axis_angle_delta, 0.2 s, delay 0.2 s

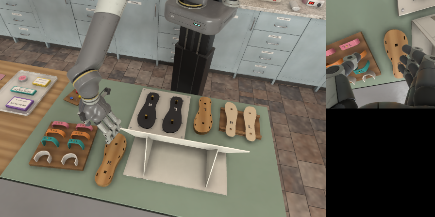R 716 -26 111, -1 1 -100, -9 100 1, 103, tips 0 -65 176, 30 62 178, 0 62 178, -30 63 178. Base. Camera 1043 448 847, -58 -33 -75, -54 84 6

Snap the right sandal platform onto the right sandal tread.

position: 6.3 4.6 -2.0; rotation: 0.00 -0.04 1.00 16.4; gripper: 10.4; thumb: 0.0 0.0 0.0; index: 0.0 0.0 0.0; middle: 0.0 0.1 0.0; ring: 0.0 0.0 0.0
base: 0.0 0.0 0.0
